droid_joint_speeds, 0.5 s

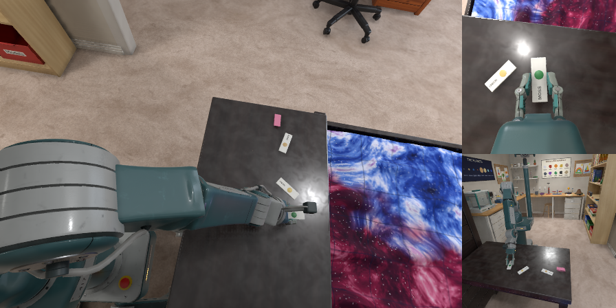R joints -16 49 99 -143 12 -28, 656 156 51, 67 6 -74, 8 -100 0, 25. Camera 447 49 696, 4 40 -92, 100 4 7

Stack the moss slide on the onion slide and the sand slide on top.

[-0.10, 0.00, -0.06, 0.85, 0.02, -0.66, 0.99]
